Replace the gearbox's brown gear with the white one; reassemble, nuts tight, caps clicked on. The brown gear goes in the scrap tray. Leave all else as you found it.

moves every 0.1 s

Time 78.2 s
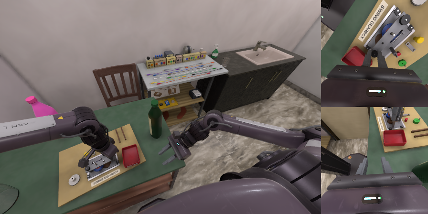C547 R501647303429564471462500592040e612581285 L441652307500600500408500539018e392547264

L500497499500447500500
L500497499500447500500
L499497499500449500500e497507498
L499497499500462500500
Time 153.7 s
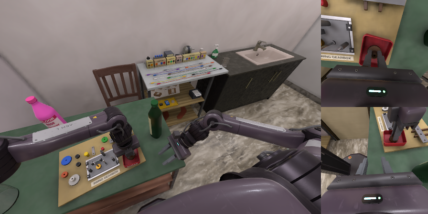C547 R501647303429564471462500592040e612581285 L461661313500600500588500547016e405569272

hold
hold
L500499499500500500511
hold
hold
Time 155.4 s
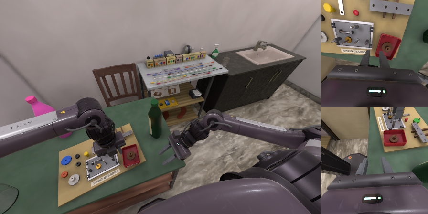C547 R501646303429564471462500592040e612581285 L446644306500600500588500547027e391555263

L454499478e473475467
L454500478e476488465
L454500479e477497462
L454500479e478498459
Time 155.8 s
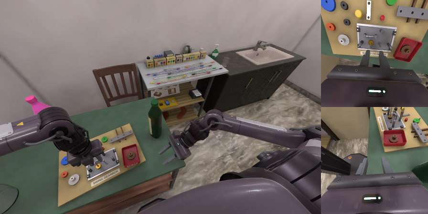C547 R501646303429564471462500592040e612581285 L426643298500600500588500547027e380548247

L454501478e483499461
L455504479e486501462
L459514481e489505467
L466522484e493511476
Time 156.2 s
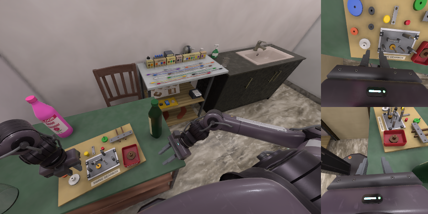C547 R501646303429564471462500592040e612581286 L407646289500600500588500547027e373549230

L476524488
L485522493
L494515496
L499508498
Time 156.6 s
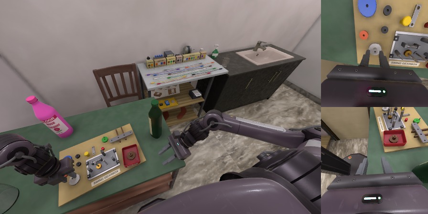C547 R501647303429564471462500592040e612581285 L400656286500600500588500547027e372554226

L501503499
hold
hold
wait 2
L501499500
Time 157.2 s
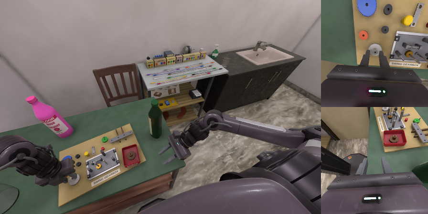C547 R501647303429564471462500592040e612581285 L400657286500600500588500547027e372554226

hold
L501499500
hold
hold
L500500499
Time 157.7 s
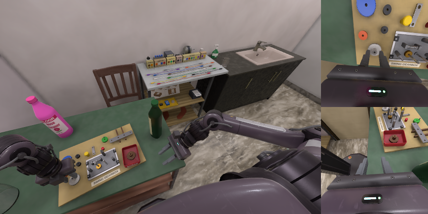C547 R501646303429564471462500592040e612581285 L400657286500600500588500547027e372554226

L500503499
L501508500
L501511500
L500510499
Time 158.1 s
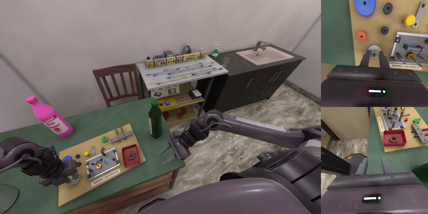C547 R501647303429564471462500592040e612581285 L400661286500600500588500547027e373556227

L500506499
hold
hold
L500499499500500500482
hold
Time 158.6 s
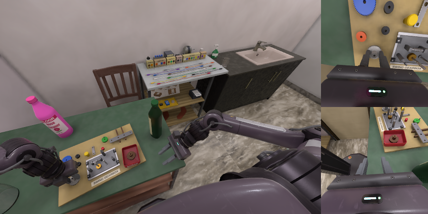C547 R501646303429564471462500592040e612581285 L400662286500600500588500547026e373556228

hold
hold
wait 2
L501498500
L502491500
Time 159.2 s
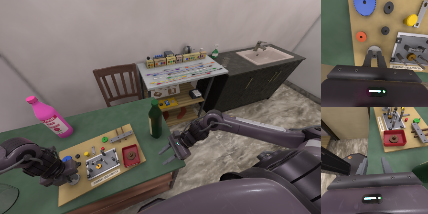C547 R501646303429564471462500592040e612581285 L400661286500600500588500547015e373556228

L504482501
L512470505
L521461510
L531465515e505486522
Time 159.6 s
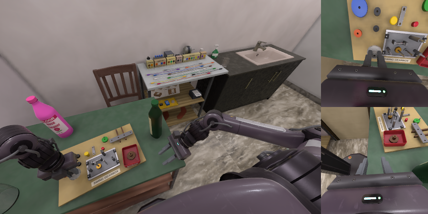C547 R501646303429564471462500592040e612581286 L407648290500600500588500547015e373553229

L538474519e510488534
L541486522e514493540
L541496522
L536500518
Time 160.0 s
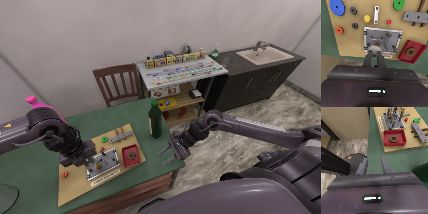C547 R501647303429564471462500592040e612581285 L424643299500600499588501547015e378549244

L530500515
L521502509
L513504505
L506507502
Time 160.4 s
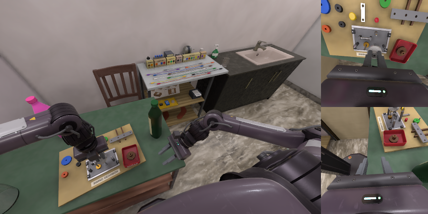C547 R501647303429564471462500592040e612581285 L432644303500600500588500547015e384551254

L501508500
L499507499
L499504499
hold
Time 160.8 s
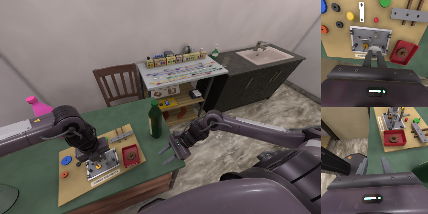C547 R501647303429564471462500592040e612581285 L432647303500600500588500547015e384553254

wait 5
L499500499
hold
hold
L500499498
hold
L500500498
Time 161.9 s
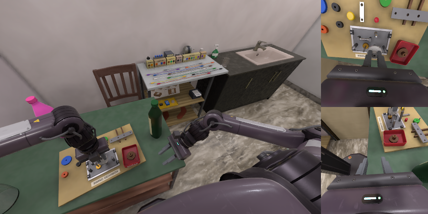C547 R501647303429564471462500592040e612581285 L432647303500600500588500547015e384553254

L500502498
L500503498
L499503499
L499504499
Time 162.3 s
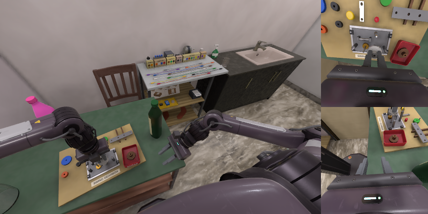C547 R501647303429564471462500592040e612581285 L432648303500600500588500547015e384553254

L500504499
hold
hold
hold
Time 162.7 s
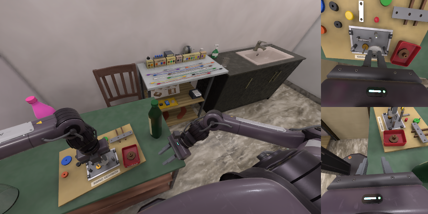C547 R501647303429564471462500592040e612581285 L432650303500600500588500547015e384554254

L499508499
L499516499e502504503
L500517499
L500514499
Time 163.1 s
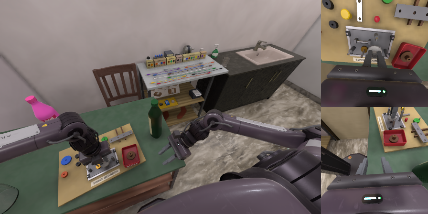C547 R501646303429564471462500592040e612581285 L432655303500600500588500547015e385555255

L500511499
L500508499
L500504499
hold
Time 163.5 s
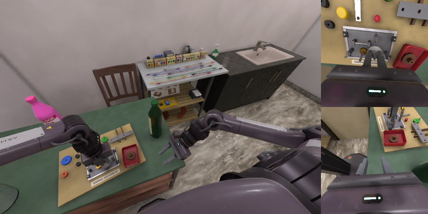C547 R501646303429564471462500592040e612581285 L432658303500600500588500547015e385557256

hold
L500499499500500500511
hold
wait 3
L499500498
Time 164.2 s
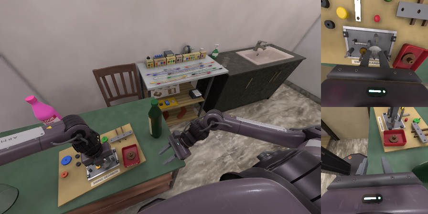C547 R501646303429564471462500592040e612581285 L432658303500600500588500547026e385557256

L499499498
L500492499
L500482499
L500470499
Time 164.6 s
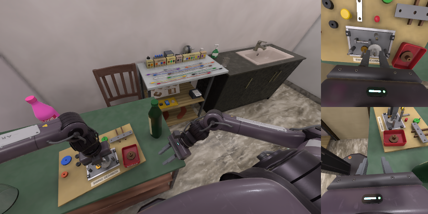C547 R501646303429564471462500592040e612581285 L432653303500600500588500547026e385556255

L499462499501500500520
L492468499
L483480499
L469491499499501500500e491491485
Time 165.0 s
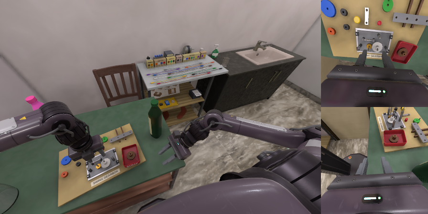C547 R501646303429564471462500592040e612581285 L427641303500600501589500546046e382550251

L457497500e488493479
L449499500500501500500e489497478
L447501499500501500500e490499479
L446508499e492501482
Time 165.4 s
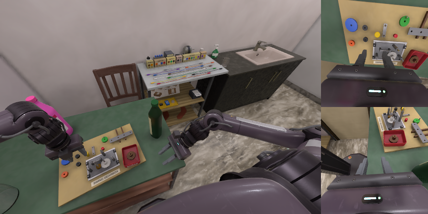C547 R501646303429564471462499592040e612581285 L405642304500600500589500545046e377548241

L446518499500501500500e494506487
L450526500e497510494
L457532500500501501500e500512502
L469529500e502511506
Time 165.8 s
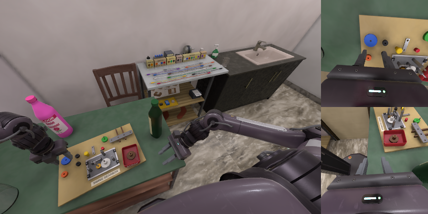C547 R501646303429564471462500592040e612581285 L384654304500600499590500544046e376552238

L482522500
L493515499
L499509499
hold
